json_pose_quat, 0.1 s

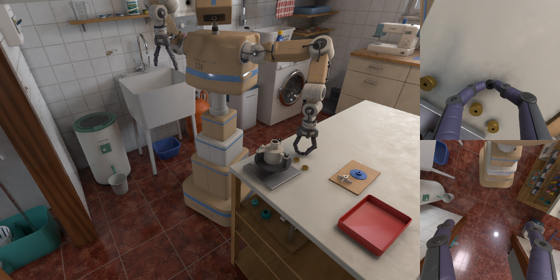R 336 -84 385, 0 0 -100, 0 100 0, 126, tips 0 -74 146, 0 74 147. L 170 616 16, 0 0 -100, -38 92 0, 12, tips 0 14 146, 0 -14 146. Base. Camera 1150 822 702, -66 -52 -55, -60 80 -5
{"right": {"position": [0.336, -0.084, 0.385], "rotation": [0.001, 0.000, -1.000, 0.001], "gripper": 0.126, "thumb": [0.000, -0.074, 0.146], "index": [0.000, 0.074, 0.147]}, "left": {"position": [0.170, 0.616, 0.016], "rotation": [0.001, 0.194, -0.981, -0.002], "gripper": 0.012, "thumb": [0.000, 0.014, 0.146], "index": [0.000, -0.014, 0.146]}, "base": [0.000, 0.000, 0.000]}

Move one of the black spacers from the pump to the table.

{"left": {"position": [0.170, 0.616, 0.015], "rotation": [0.001, 0.193, -0.981, -0.002], "gripper": 0.000, "thumb": [0.000, 0.007, 0.144], "index": [0.000, -0.004, 0.143]}}
